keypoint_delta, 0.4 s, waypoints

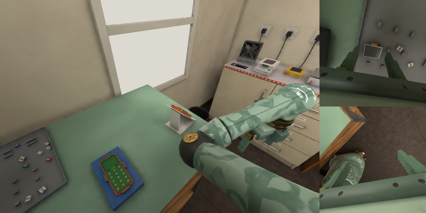R 354 412 279, 0 100 0, 97 0 23, 110. L -475 417 46, -9 99 -10, -74 -1 68, 59. Base. Camera 459, 0 63 77, 100 0 0

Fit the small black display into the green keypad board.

R500500500 L521508522478493478479494479 B500500500
